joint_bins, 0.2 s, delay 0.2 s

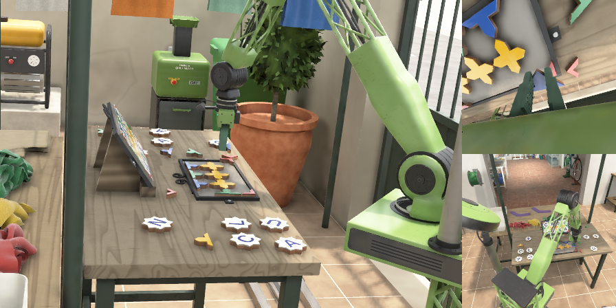R joints 3 35 121 0 24 -38, 724 -36 55, 0 0 -100, 58 -82 0, 21. Torso joints 617. Base. Camera -397 1800 699, 49 -82 -29, -84 -53 9

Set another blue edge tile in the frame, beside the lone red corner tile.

126 127 134 127 122 122 23 128 128 128 128
